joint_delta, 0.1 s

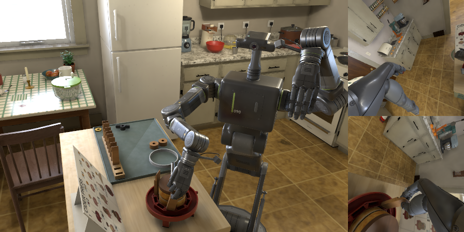R joints 81 14 -71 60 44 -85 18, 643 -131 191, -8 -43 -90, 95 25 -20, 2, tips 14 38 124, 25 54 126, 7 56 126, -10 43 56, -22 41 51. L joints 118 23 -52 58 62 -113 26, 531 217 590, 0 0 -100, -100 0 0, 96, tips 15 12 123, 21 -106 124, 4 -106 125, -13 -107 122, -28 -104 102. Torso joints 364. Base. Camera 1484 210 999, -82 -35 -46, -40 91 3

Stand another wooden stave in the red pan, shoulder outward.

R464580524630483523570498t503522491i496488495m499490495r500500500l501499501 L500500500501500499501500 B500500500
